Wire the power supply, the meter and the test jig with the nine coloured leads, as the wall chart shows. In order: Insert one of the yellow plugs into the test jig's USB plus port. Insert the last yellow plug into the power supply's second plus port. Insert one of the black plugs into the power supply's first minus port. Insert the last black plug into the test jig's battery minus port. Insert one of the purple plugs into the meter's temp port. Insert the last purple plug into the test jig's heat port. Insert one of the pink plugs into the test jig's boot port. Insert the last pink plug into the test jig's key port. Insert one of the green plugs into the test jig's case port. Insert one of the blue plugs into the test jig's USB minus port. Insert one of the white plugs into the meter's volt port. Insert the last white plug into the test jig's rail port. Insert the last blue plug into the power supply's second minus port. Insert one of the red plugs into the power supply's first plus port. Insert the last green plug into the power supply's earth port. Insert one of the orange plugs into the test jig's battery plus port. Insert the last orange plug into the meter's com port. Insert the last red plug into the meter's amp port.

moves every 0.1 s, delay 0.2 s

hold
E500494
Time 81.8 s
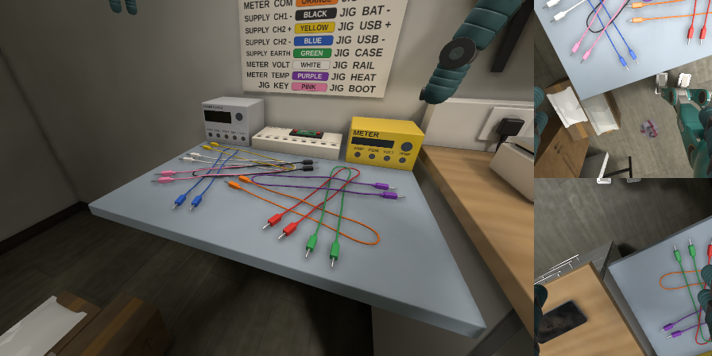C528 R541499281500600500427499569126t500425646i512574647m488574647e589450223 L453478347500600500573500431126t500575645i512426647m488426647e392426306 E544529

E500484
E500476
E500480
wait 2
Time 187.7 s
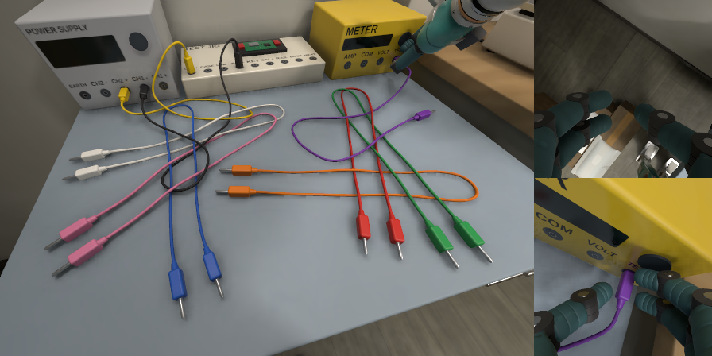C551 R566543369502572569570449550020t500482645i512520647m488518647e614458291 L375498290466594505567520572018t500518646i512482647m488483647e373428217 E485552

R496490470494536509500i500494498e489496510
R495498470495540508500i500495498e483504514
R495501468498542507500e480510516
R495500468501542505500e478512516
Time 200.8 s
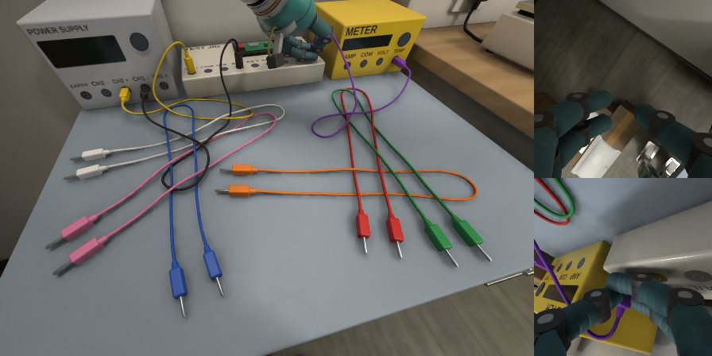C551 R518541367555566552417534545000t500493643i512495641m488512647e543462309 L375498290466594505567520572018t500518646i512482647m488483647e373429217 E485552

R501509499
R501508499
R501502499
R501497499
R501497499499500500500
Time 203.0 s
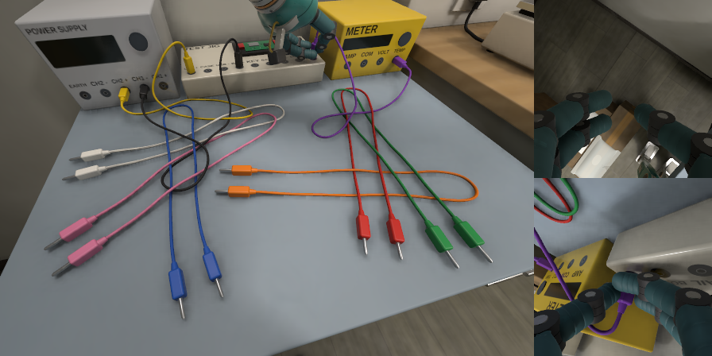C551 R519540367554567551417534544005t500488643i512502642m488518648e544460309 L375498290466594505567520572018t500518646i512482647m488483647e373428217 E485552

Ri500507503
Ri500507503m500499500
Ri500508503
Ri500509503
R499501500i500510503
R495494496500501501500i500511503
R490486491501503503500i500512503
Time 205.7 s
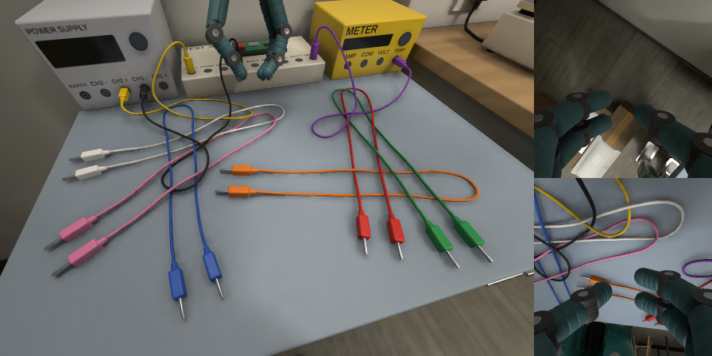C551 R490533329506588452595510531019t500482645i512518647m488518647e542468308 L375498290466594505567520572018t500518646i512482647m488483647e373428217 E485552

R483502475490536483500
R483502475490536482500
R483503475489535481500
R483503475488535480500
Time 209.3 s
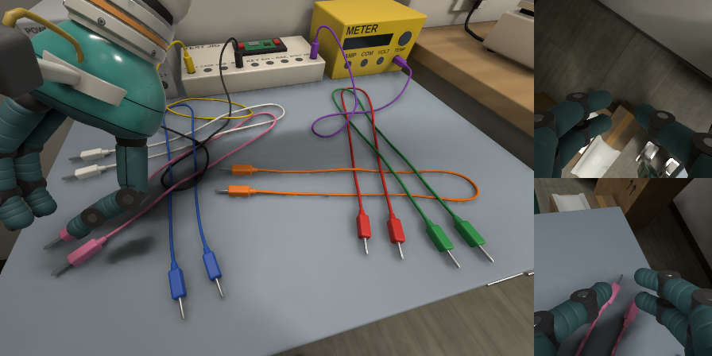C551 R453538275453568444413455519019t500482645i512518647m488518647e543458309 L375498290466594505567520572018t500518646i512482647m488483647e373428217 E485552

R498510496495510494500
R499515497495507496500
R500513499
R500506500499501499500
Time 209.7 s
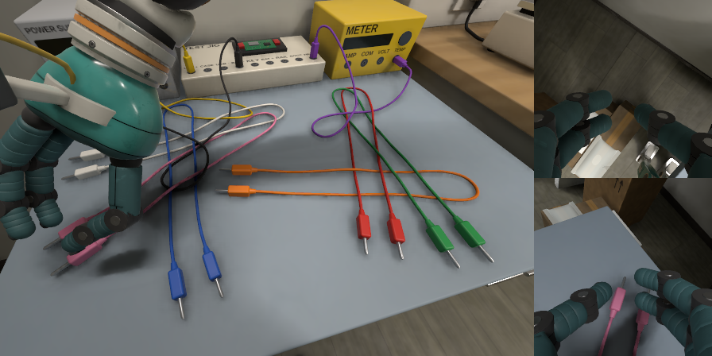C551 R452541274450567446414466538019t500482645i512518647m488518647e542458309 L375498290466594505567520572018t500518646i512482647m488483647e373428217 E485552

hold
hold
hold
hold
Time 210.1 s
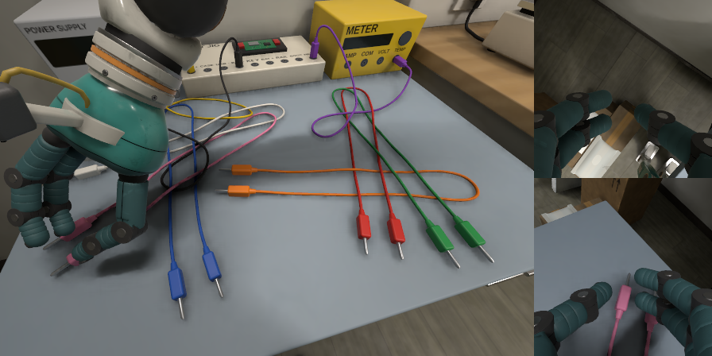C551 R451544273449567445414469541019t500482645i512518647m488518647e541461309 L375497290466594505567520572018t500518646i512482647m488483647e373428217 E485552

R500499501
R500498501
R500498501
hold
hold
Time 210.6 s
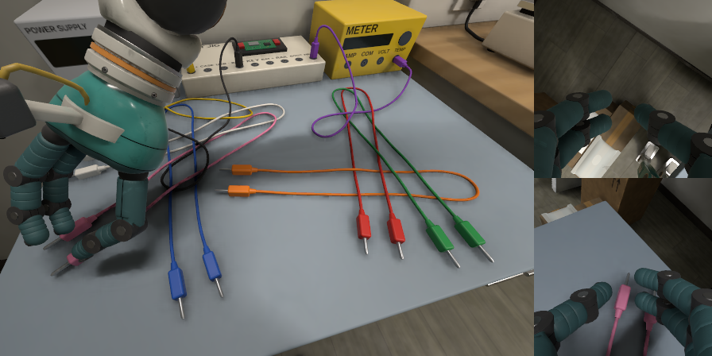C551 R451544274450567445414469541019t500482645i512518647m488518647e541460309 L375498290466594505567520572018t500518646i512482647m488483647e373428217 E485552

hold
R499502500
R498504501
R498506501
R498506501
R497505501501499501500
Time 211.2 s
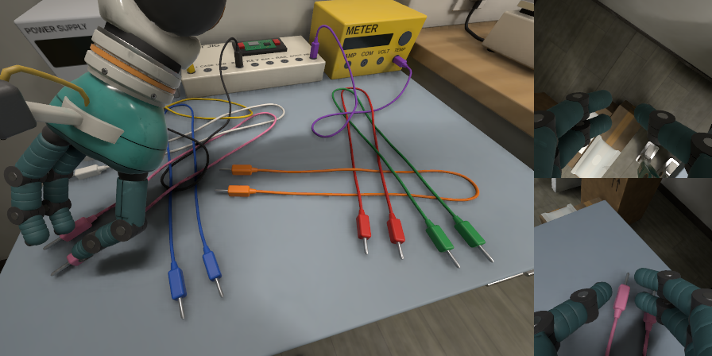C551 R451545274450567445414469541019t500482645i512518647m488518647e541461308 L375498290466594505567520572018t500518646i512482647m488483647e373428217 E485552

R497505501
R499505500500500500500
R500506500
R500506501
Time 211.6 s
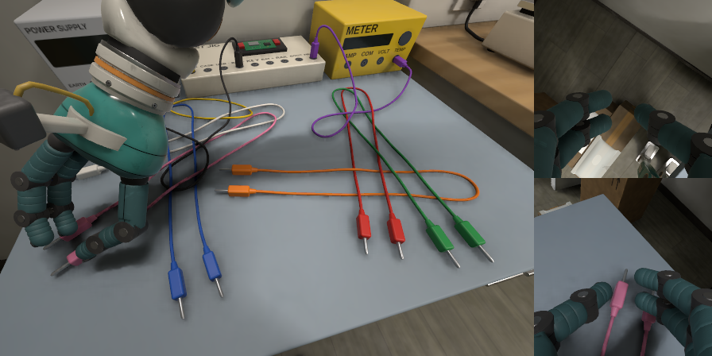C551 R450547274449567445414468540019t500482645i512518647m488518647e540463308 L375498290466594505567520572018t500518646i512482647m488483647e373428217 E485552

R500506501
R500505500
R500505499
R500505500
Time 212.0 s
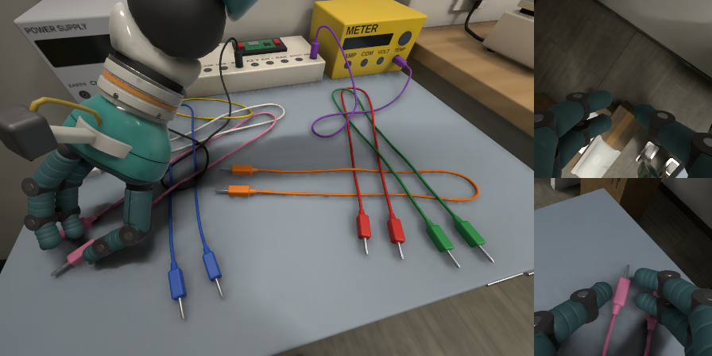C551 R450549275449567445414468541019t500482645i512518647m488518647e539465308 L375498290466594505567520572018t500518646i512482647m488483647e373428217 E485552

R500505500
R500505500
R500500500
Rt500498501
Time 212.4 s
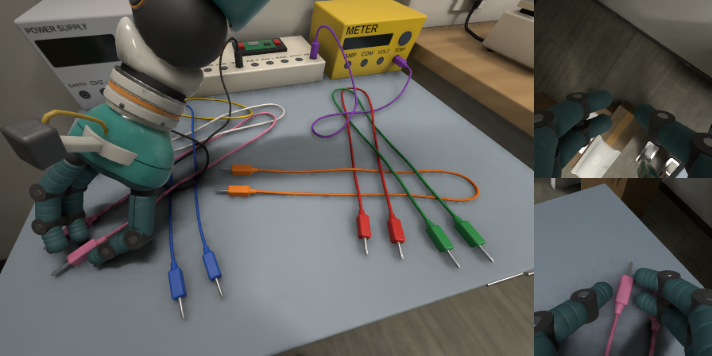C551 R450551274450567445414468541018t500482645i512518647m488518647e539467308 L375497290466594505567520572018t500518646i512482647m488483647e373428217 E485552

hold
hold
hold
hold
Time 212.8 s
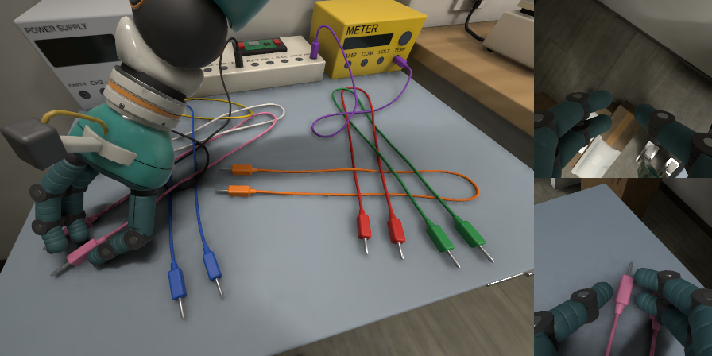C551 R450551274450567445414469541019t500482645i512518647m488518647e539467308 L375498290466594505567520572018t500518646i512482647m488483647e373428217 E485552

R500501500t500504501i500494500m500494500
R500502500
R499503500t500505500i500494500m500494500
R499503500t500505500i500494500m500494500
Rt500505500i500494500m500494500
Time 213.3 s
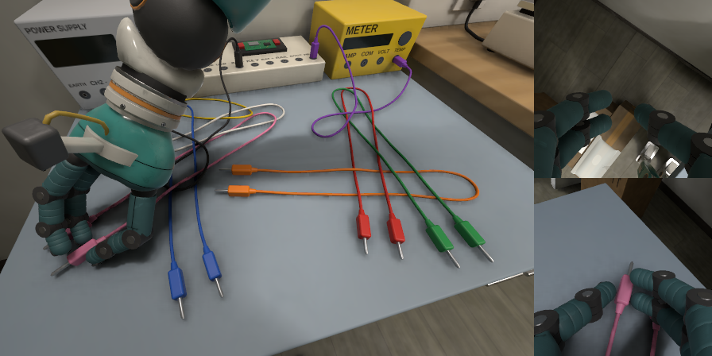C551 R450551274450567445414469541010t500486646i512513647m488513647e539467308 L375497290466594505567520572018t500518646i512482647m488483647e373428217 E485552

Rt500499500i500494499m500499499
R500503500t500506497i500495498m500494497
Rt500518490i500487493m500484492
R500502501t500529483i500480489m500475488
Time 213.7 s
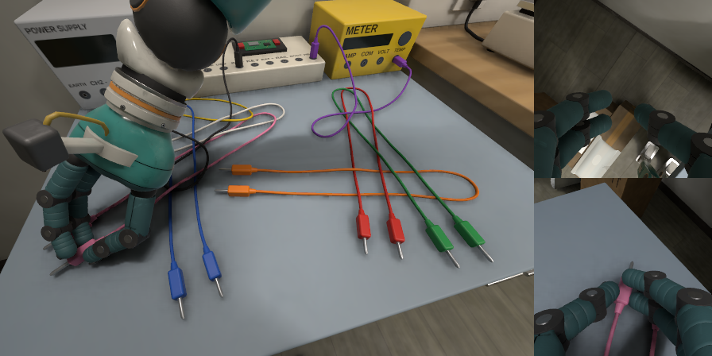C551 R450551274449567445414468541004t500488646i512507647m488512647e539467308 L375498290466594505567520572018t500518646i512482647m488483647e373428217 E485552

R500501501t500529481i500481488m500471485
R500498501t500527483i500485491m500470484
R500494501m500469483
R500490500t500523486i500489493m500470484
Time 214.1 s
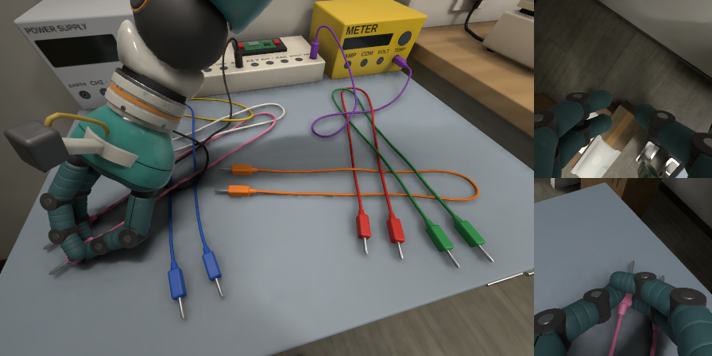C551 R450551274449567445414468541000t500494643i512497642m488512647e539467308 L375498290466594505567520572018t500518646i512482647m488483647e373428217 E485552

R500487500t500518490i500493496m500474487
R500486500t500512494i500497498m500479490
R500486500t500509496i500499500m500482492
R500488500
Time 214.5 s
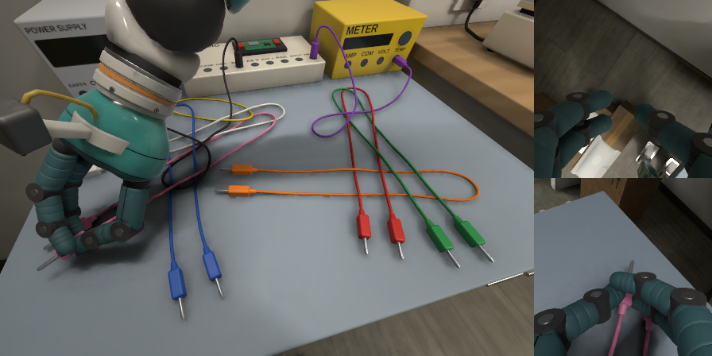C551 R450547274449567445414468541000t500493643i512498642m488513647e539464308 L375497290466594505567520572018t500518646i512482647m488483647e373428217 E485552

R500492500
R500496500
hold
hold
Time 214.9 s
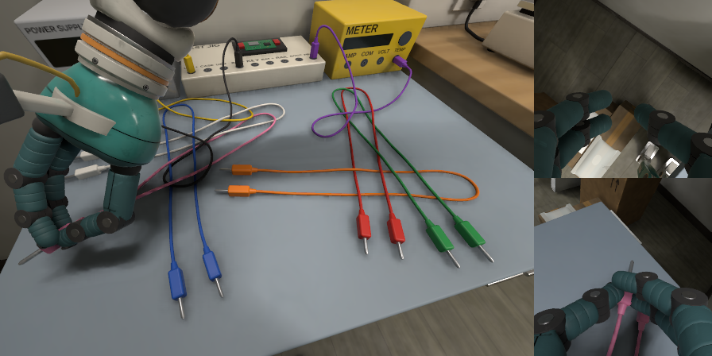C551 R450543274449567445414468541000t500492644i512499643m488512647e540460308 L375498290466594505567520572018t500518646i512482647m488483647e373428217 E485552

hold
R501489501503499501500
R502475504506497502500
R504458509510496504500
R506446512512495505500
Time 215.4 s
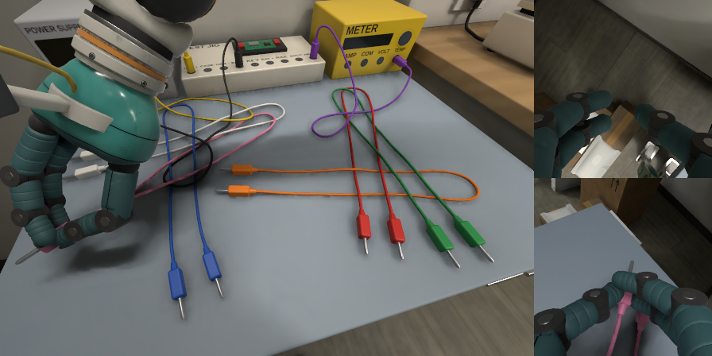C551 R450541274449567446414467540000t500492644i512499643m488512647e540457308 L375498290466594505567520572018t500518646i512482647m488483647e373428217 E485552

R508440516514494505500
R510438519515493504500
R512441524516492504500e523452487
R514444529518491505500t500510496m500481492e527459486
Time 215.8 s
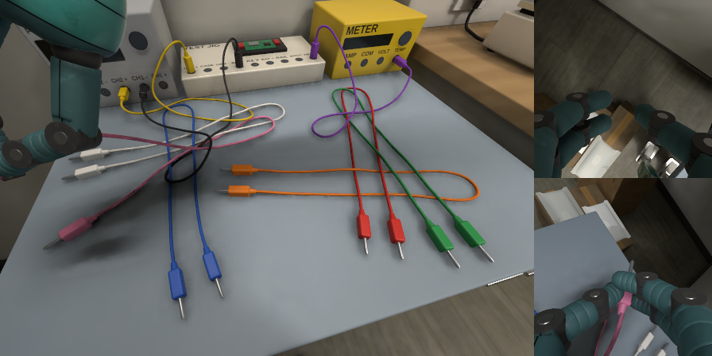C551 R453519280448573455415456527000t500492644i512499643m488512647e546436307 L375497290466594505567520572018t500518646i512482647m488483647e373428217 E485552

R518453535521489505500t500513494i500495497m500479490e527467487
R520463540524488504500t500510496i500498499m500481492e527475488
R523476546525488504500e525485492
R524484550526487503500t500512494i500497498m500480491e524491494
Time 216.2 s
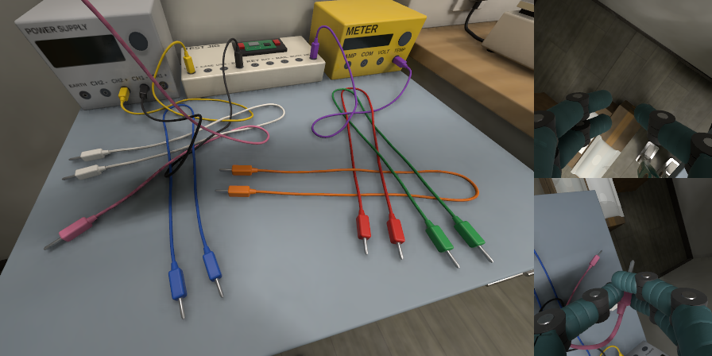C551 R459496292448579469416445502000t500492644i512499643m488512647e557417301 L375498290466594505567520572018t500518646i512482647m488483647e373428217 E485552

R526495552526486502500t500511495i500498499m500482492e522498497
R526498551526486501500t500513494i500497498m500481491e520499497
R527502551527486500500t500512495e518502498
R526505551527487499500t500512494
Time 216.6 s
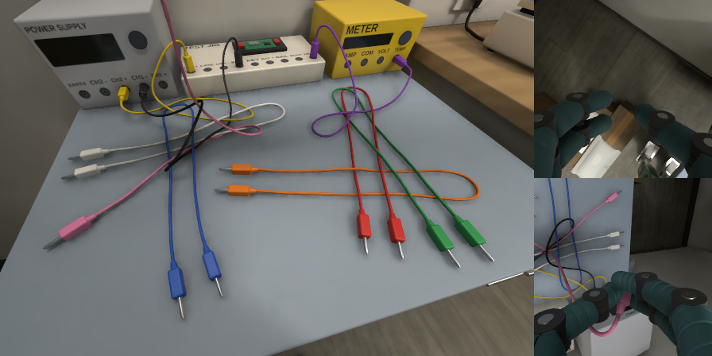C551 R469488314447584490422448465000t500491645i512499643m488512647e567413299 L375498290466594505567520572018t500518646i512482647m488483647e373428217 E485552

R525509551527487498500t500511495i500498499m500482491
R525519548526486496500
R523530544525487495500t500514493i500496498m500479490
R519537537523489495500t500517491i500493496m500477488
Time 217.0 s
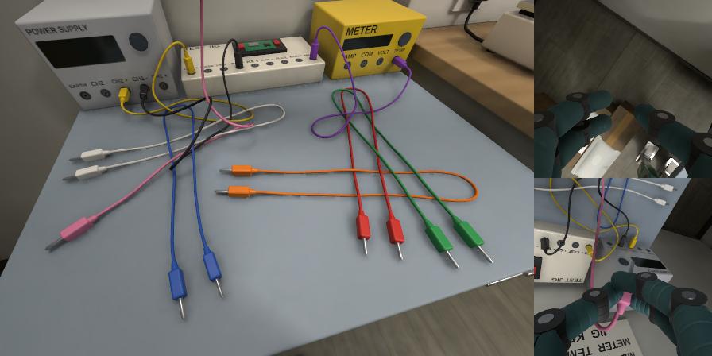C551 R480491336448584514433469433000t500492645i512499642m488512647e574416298 L375498290466594506567520572018t500518646i512482647m488483647e373428217 E485552

R513535525517492496500t500520489i500491495m500474487
R507526514511495497500t500523487i500489494m500472485
R504522509509497498500t500522487i500490494
R504520509508497498500t500516492i500495497m500476488
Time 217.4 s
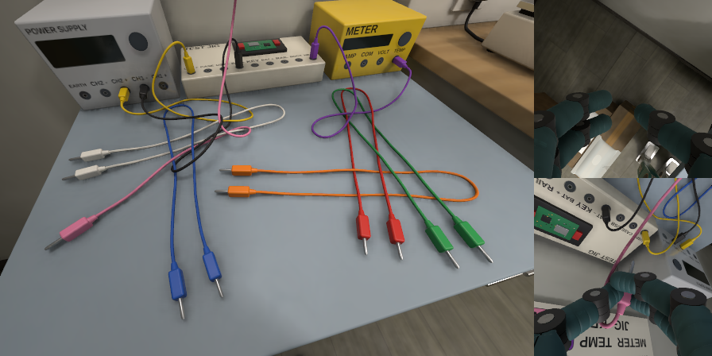C551 R488504353449580532444497417000t500492644i512498642m488512647e574421301 L375498290466594505567520572018t500518646i512482647m488483647e373428217 E485552

R505521509507497498500t500510496i500500499m500481491e485503504
R505525509507496498500t500509496i500501500e502520510
R504530508508495497500e520540514
R505529510510496497500
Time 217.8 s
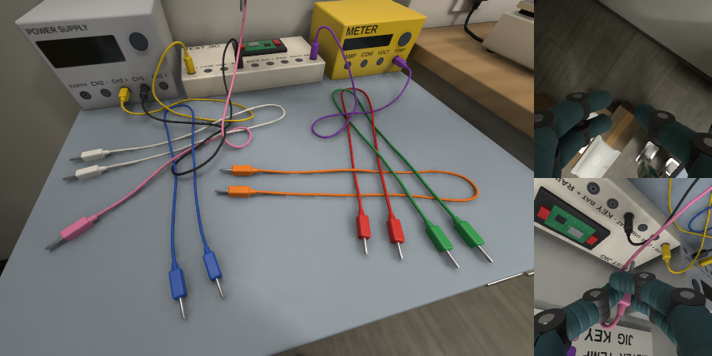C551 R490513357450577539449510415000t500492645i512498642m488512647e567420302 L375498290466594505567520572018t500518646i512482647m488483647e373428217 E485552

R505526509510497497500
R503525504507497498500t500512494i500497499m500480491
R501516502t500511495i500498499m500481491
R500507501
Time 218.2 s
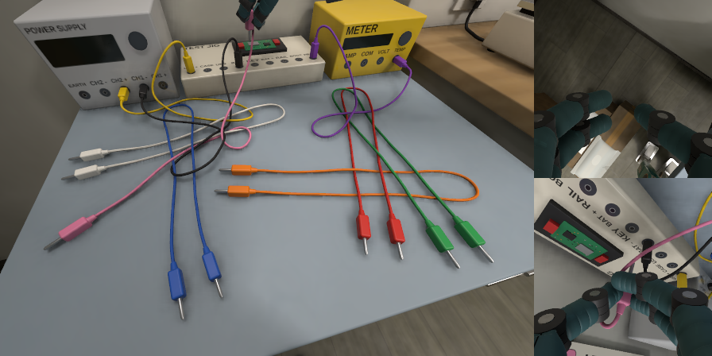C551 R492526361451575545455522414000t500491645i512499642m488512647e574438307 L375497290466594505567520572018t500518646i512482647m488483647e372428217 E485552

R499501500t500510495
hold
hold
hold
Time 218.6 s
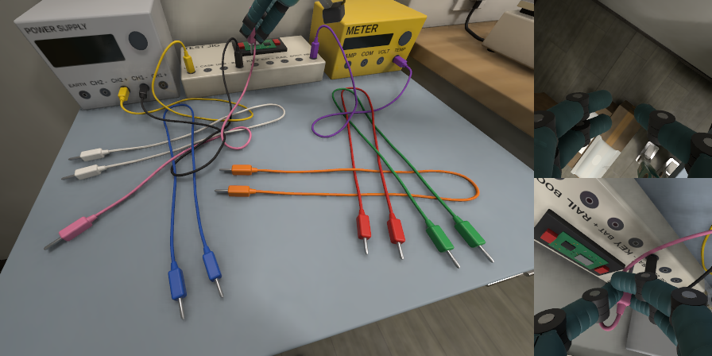C551 R492530361451574546456525414000t500491645i512498642m488512647e576443308 L375497290466594505567520572018t500518646i512482647m488483647e373428217 E485552

R500503500
R500506500
R500505500
R500502500
hold
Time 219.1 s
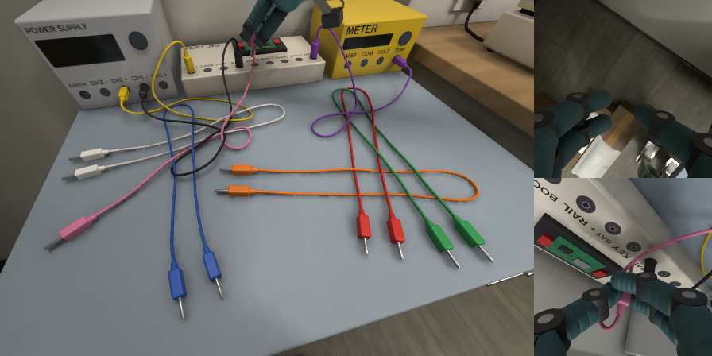C551 R492532361451574546456525414000t500491645i512498642m488512647e576444309 L375498290466594505567520572018t500518646i512482647m488483647e373428217 E485552

hold
R501501499501500501500
R503501498502500504500
R504502497503500506500
R504501498504500507500
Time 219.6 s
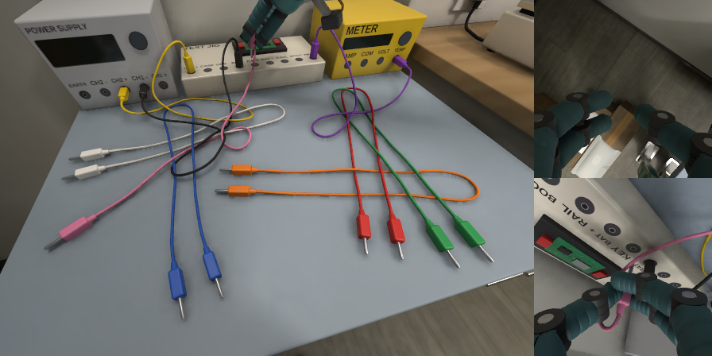C551 R492532361450573547456525414000t500491645i512498642m488512647e577446309 L375498290466594505567520572018t500518646i512482647m488483647e373428217 E485552

R503501499503500505500
R502503500e512516497
R500504500501500501500
R501506500
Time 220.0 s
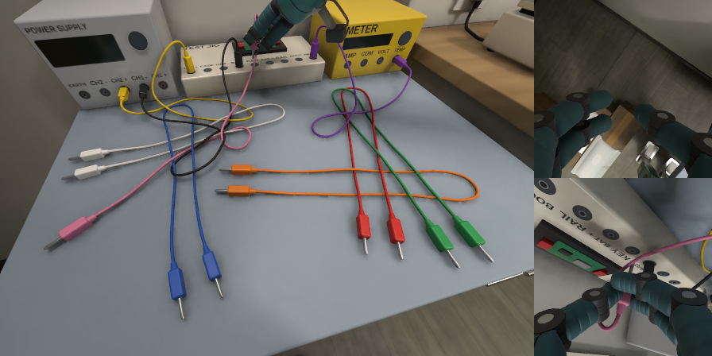C551 R494533360445567550454525415000t500491645i512498642m488512647e585454307 L375498290466594505567520572018t500518646i512482647m488483647e372428217 E485552

R500504500e502509499
R500505500e502510499
R500505500e502510499
R500505500e502509499
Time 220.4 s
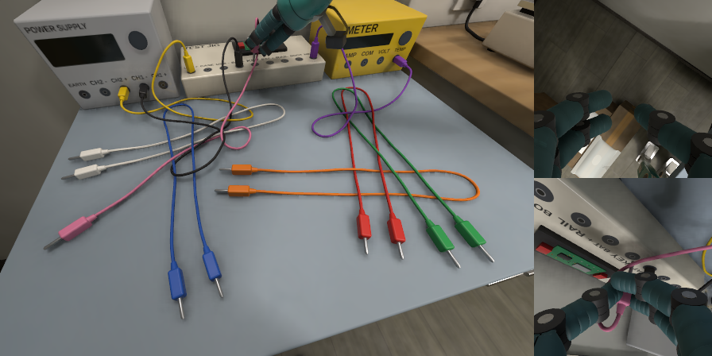C551 R494534360444566550454525415000t500491645i512498642m488512647e587459307 L375497290466594505567520572018t500518646i512482647m488483647e373428217 E485552

R500504500e501507499
Rt500514494i500496498m500479489e500504500
R500500500500500500500t500518491i500493496m500475487
Rt500520489i500492495m500474486
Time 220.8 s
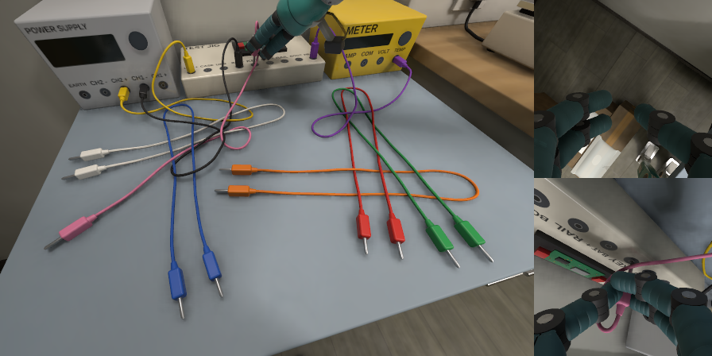C551 R494536360444566551453525415000t500491645i512498642m488511647e588462306 L375498290466594505567520572018t500518646i512482647m488483647e373428217 E485552

Ri500492496
hold
hold
hold
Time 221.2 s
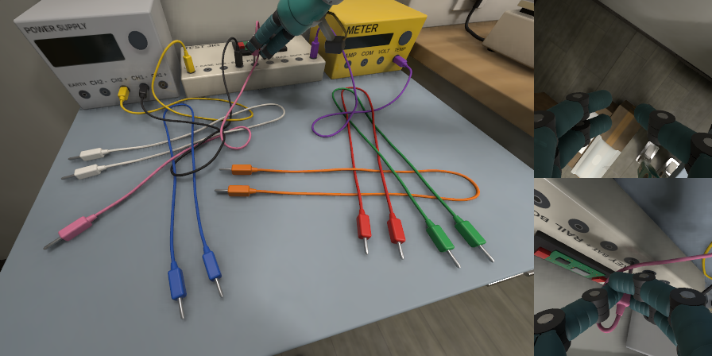C551 R494536360444566551453525415000t500492644i512497641m488511647e589462306 L375498290466594505567520572018t500518646i512482647m488483647e373428217 E485552

Rt500521488i500495497m500479491
R499504500t500515492i500499499m500484493
R498509500t500513494i500501500m500485494
R499510500t500513494i500499500
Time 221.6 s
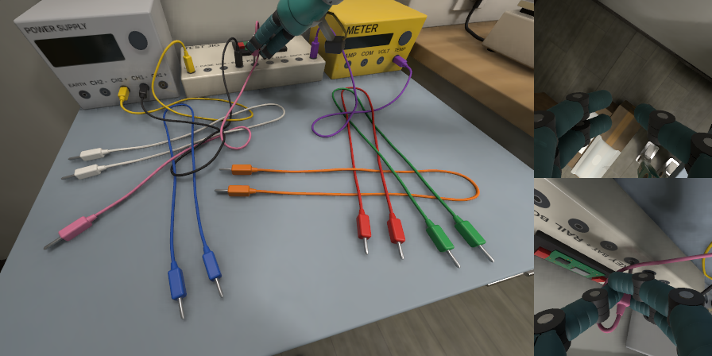C551 R494536360444566551453525415000t500492644i512496642m488512647e589462306 L375497290466594505567520572018t500518646i512482647m488483647e373428217 E485552

R500510499t500516492i500497498m500482492
R500510499t500519490i500494497m500479491
R499509499t500522487i500491495m500476488
R500510499t500525485i500490494m500474487
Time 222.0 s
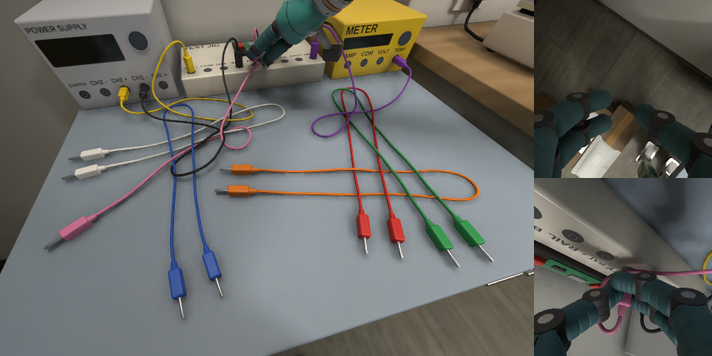C551 R494538361444565551453526415000t500492644i512498642m488512647e588465306 L375498290466594505567520572018t500518646i512482647m488483647e373428217 E485552

R500510499t500527482i500488493m500472485
R501511499t500528481i500488492m500470484
R501511498t500527482i500488493
R501511498
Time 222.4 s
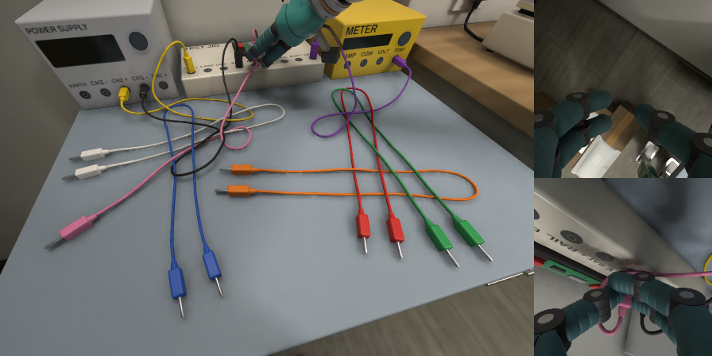C551 R493539361443565551453526415000t500493643i512496641m488512647e588466306 L375498290466594505567520572018t500518646i512482647m488483647e373428217 E485552

hold
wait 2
R501511499
hold
hold
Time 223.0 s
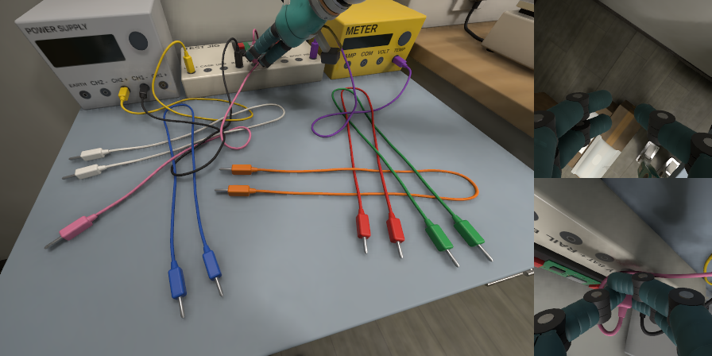C551 R493539361443564551453526416000t500494643i512496641m488512647e588467306 L375498290466594505567520572018t500518646i512482647m488483647e373428217 E485552

hold
R502510499
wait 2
R502504499
R502499499
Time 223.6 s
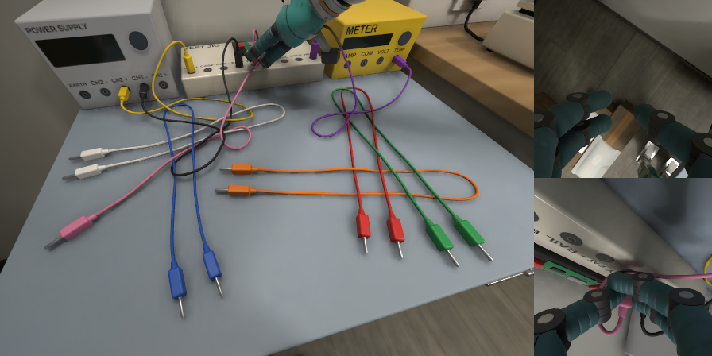C551 R493539361443564551453526415000t500494643i512496641m488512647e588467306 L375498290466594505567520572018t500518646i512482647m488483647e373428217 E485552

R501499499
hold
hold
R501500499
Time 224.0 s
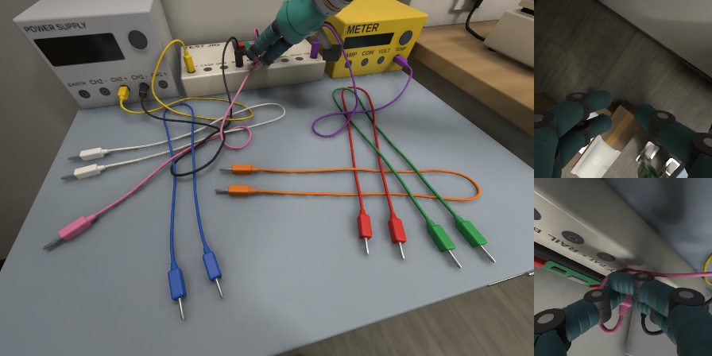C551 R494538361444565551453525415000t500494643i512496641m488513648e589465306 L375497290466594505567520572018t500518646i512482647m488483647e373428216 E485552

R501499499
R501496499
R501491499
R501488499
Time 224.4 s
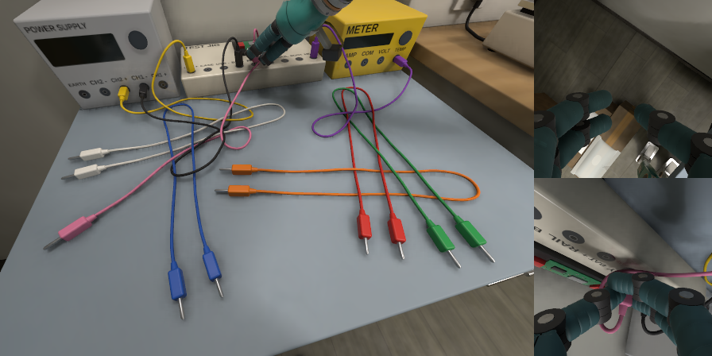C551 R494538361444566551453525415000t500494643i512496641m488513648e588465306 L375497290466594506567520572018t500518646i512482647m488483647e373428216 E485552

R501487500
R503488500t500524485i500490494m500471485
R504485501t500519489i500494497m500475488
R504483501t500514493i500498499m500480491
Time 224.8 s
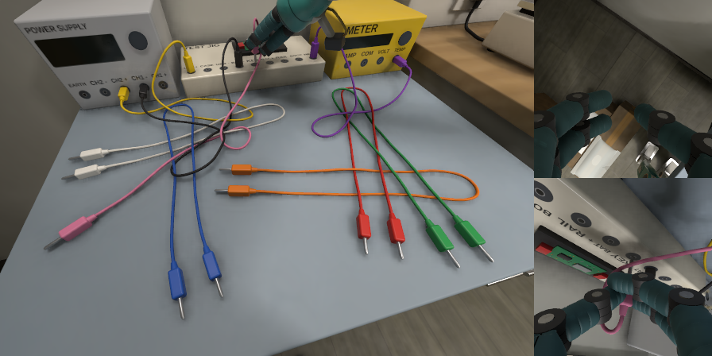C551 R494534361444565551453526415000t500494643i512496641m488513648e589462306 L375497290466594506567520572018t500518646i512482647m488483647e373428217 E485552

R504483502t500510496i500501501m500483493
R504485509t500511495
R505488516
R506490520499500499500e491480502
